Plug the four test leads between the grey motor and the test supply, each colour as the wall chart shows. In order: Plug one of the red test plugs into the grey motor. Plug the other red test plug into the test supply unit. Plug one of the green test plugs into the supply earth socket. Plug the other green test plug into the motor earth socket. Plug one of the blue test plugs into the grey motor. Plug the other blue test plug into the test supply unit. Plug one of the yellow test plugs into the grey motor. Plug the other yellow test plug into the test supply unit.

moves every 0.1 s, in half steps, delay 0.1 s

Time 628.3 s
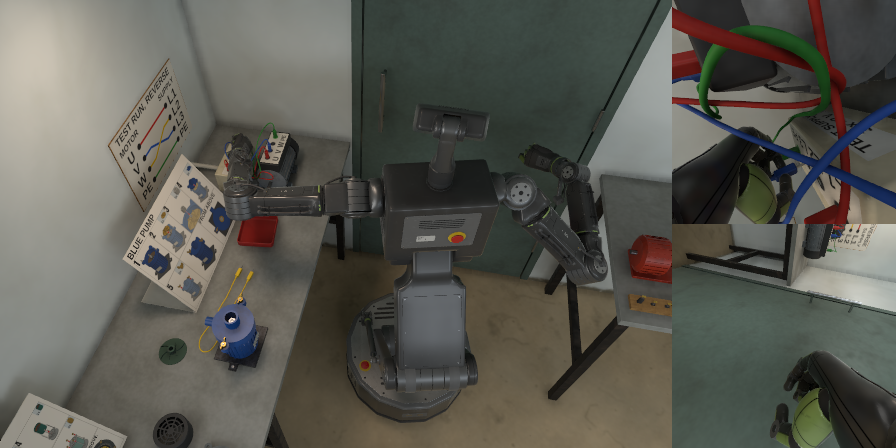C553 R660815562526548584405500530008t517531606i518564608m507543574r490541566l478539559e670811446 L393828588429546553440499420000t519463606i518441608m506455563r490457556l478458550e425770478

L502504501
L502506501
L502508501
L501506503
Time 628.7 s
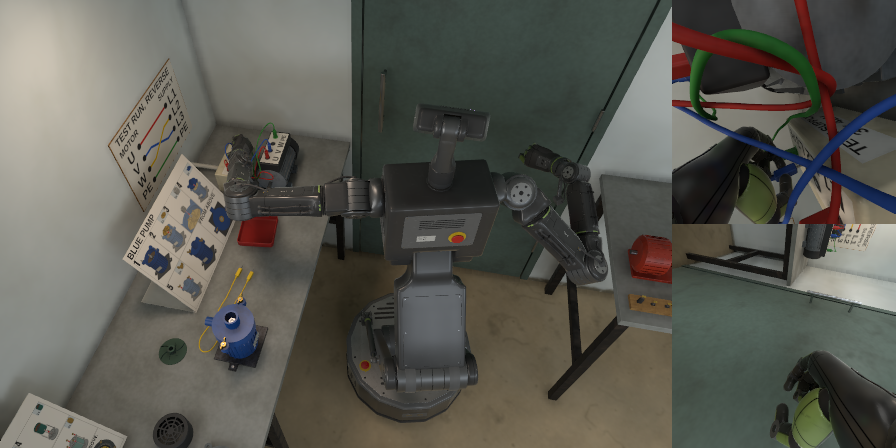C553 R660816562526548584405500530008t517531606i518564608m507543574r490541566l478539559e670811446 L393829588429546553440499420001t519463606i519441608m506455563r490457556l478458550e426771478

hold
hold
hold
hold
hold
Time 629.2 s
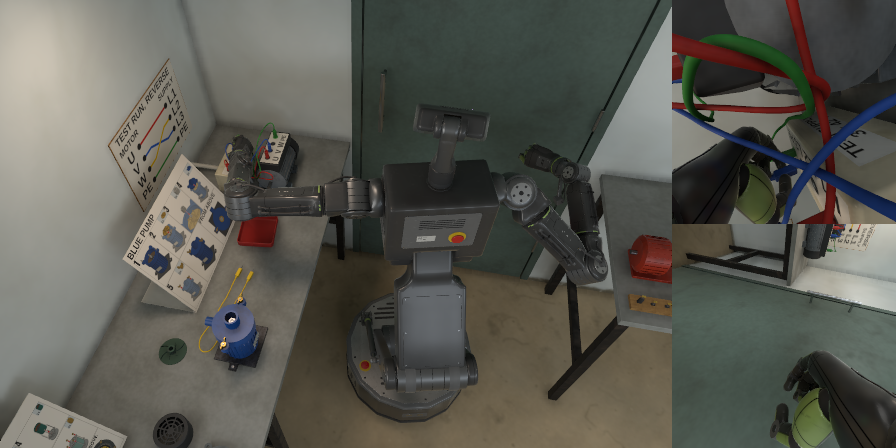C553 R660816562526548584405500530008t517531606i518564608m507543574r490541566l478539559e670811446 L393829588429546553440499420000t518463606i519441608m506455563r490457556l478458550e426771478

hold
hold
hold
hold
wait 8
